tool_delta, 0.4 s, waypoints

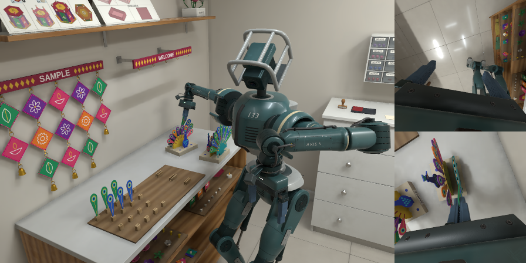R -107 692 1963, -22 95 -23, -73 -1 68, 1. L 182 551 763, 0 100 0, -51 0 86, 110. Base. Camera 1632, -1 37 93, 100 3 0

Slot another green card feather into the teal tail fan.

R501501503500500500523 B500500500
